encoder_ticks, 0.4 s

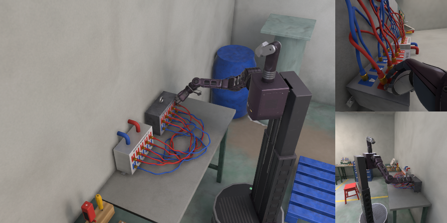R joints -2 47 13 74 90 -48 -113, 470 -469 126, 59 -32 -74, 51 86 3, 6, tips 13 29 105, 21 53 105, 4 42 99, -8 35 53, -18 34 47. Torso joints 815. Base. Camera 682 1366 1508, -6 -78 -62, -99 10 -3
2029,2580,2194,2890,3071,1502,764,6,13,29,105,21,53,105,4,42,99,-8,35,53,-18,34,47,815,0,0,2048

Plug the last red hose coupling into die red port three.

2048,2578,2184,2869,3072,1498,753,34,12,18,105,20,59,105,6,70,106,-8,34,56,-17,33,50,815,0,0,2048
